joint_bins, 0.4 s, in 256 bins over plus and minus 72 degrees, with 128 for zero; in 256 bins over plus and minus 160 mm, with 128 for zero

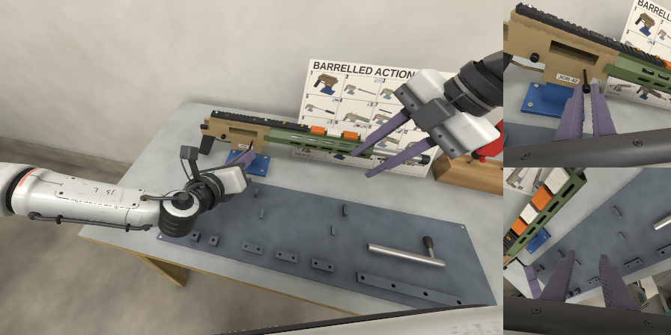R joints 76 78 -62 123 102 -82 -67, 396 -264 1024, 16 34 -93, -90 -32 -28, 38. L joints 79 28 -115 116 -12 -57 -44, 521 -37 929, 78 -51 -36, -30 -81 50, 12. Torso joints 380. Base. Head -6 51. Camera 146 -8 1343, 63 -6 -78, -10 -99 0

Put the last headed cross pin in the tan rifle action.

128 128 128 128 128 128 128 76 129 127 128 125 130 130 127 0 128 128 128 128 128 128
